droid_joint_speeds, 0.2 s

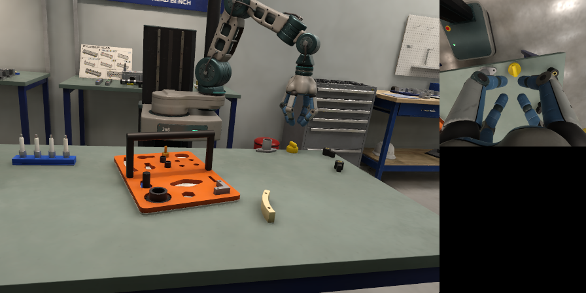R joints -98 46 11 111 0 58 15, 252 439 122, 0 0 -100, 80 61 0, 36, tips 0 -28 157, 27 0 158, 0 27 157, -27 0 157. Torso joints 591. Base. Camera 1326 -75 347, -93 21 -29, 19 98 9

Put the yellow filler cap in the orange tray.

[0.00, 0.00, 0.00, 0.00, 0.00, 0.00, 0.00, 0.78, 0.000, 0.000, 0.000, 0.000, 0.000, 0.000, 0.000, 0.000, 0.000, 0.000, 0.000, 0.000, 0.000, 0.000, 0.000, 0.00]
